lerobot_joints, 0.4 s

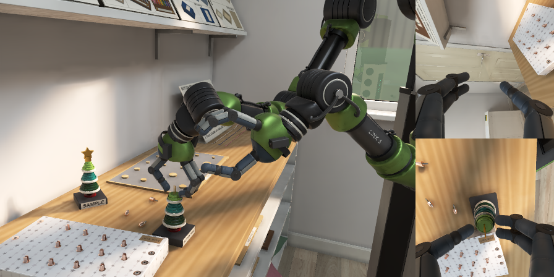R joints -42 34 70 -37 -88 -116, 578 136 915, 0 -1 -100, -90 44 0, 32, tips 0 -25 129, 12 24 131, -12 24 130. L joints 15 -16 144 0 -85 0, 507 338 1092, 96 26 -13, -13 -3 -99, 53, tips 0 35 145, 12 -35 146, -12 -35 146. Torso joints 641. Base. Camera 512 907 1265, -1 -96 -26, -100 0 4
{"right_j1.pos": -42.0, "right_j2.pos": 34.0, "right_j3.pos": 69.9, "right_j4.pos": -37.1, "right_j5.pos": -87.5, "right_j6.pos": -115.9, "right_grip.pos": 25, "right_thumb_x.pos": 0.0, "right_thumb_y.pos": -24.9, "right_thumb_z.pos": 129.2, "right_index_x.pos": 11.5, "right_index_y.pos": 23.6, "right_index_z.pos": 131.0, "right_middle_x.pos": -11.5, "right_middle_y.pos": 23.9, "right_middle_z.pos": 130.5, "left_j1.pos": 15.3, "left_j2.pos": -15.8, "left_j3.pos": 143.7, "left_j4.pos": 0.1, "left_j5.pos": -85.3, "left_j6.pos": -0.2, "left_grip.pos": 42, "left_thumb_x.pos": 0.0, "left_thumb_y.pos": 35.4, "left_thumb_z.pos": 145.3, "left_index_x.pos": 11.5, "left_index_y.pos": -34.7, "left_index_z.pos": 146.4, "left_middle_x.pos": -11.5, "left_middle_y.pos": -34.7, "left_middle_z.pos": 146.4, "t1.pos": 640.9, "forward.pos": 0.0, "left.pos": 0.0, "turn_left.pos": 0.0}

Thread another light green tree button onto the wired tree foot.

{"right_j1.pos": -40.0, "right_j2.pos": 33.8, "right_j3.pos": 77.9, "right_j4.pos": -36.4, "right_j5.pos": -92.9, "right_j6.pos": -120.9, "right_grip.pos": 25, "right_thumb_x.pos": 0.0, "right_thumb_y.pos": -24.3, "right_thumb_z.pos": 129.2, "right_index_x.pos": 11.5, "right_index_y.pos": 23.8, "right_index_z.pos": 130.9, "right_middle_x.pos": -11.5, "right_middle_y.pos": 24.1, "right_middle_z.pos": 130.4, "left_j1.pos": 15.3, "left_j2.pos": -15.8, "left_j3.pos": 143.7, "left_j4.pos": 0.1, "left_j5.pos": -85.3, "left_j6.pos": -0.2, "left_grip.pos": 42, "left_thumb_x.pos": 0.0, "left_thumb_y.pos": 35.8, "left_thumb_z.pos": 145.3, "left_index_x.pos": 11.5, "left_index_y.pos": -34.3, "left_index_z.pos": 146.2, "left_middle_x.pos": -11.5, "left_middle_y.pos": -34.3, "left_middle_z.pos": 146.2, "t1.pos": 640.8, "forward.pos": 0.1, "left.pos": 0.0, "turn_left.pos": 0.0}
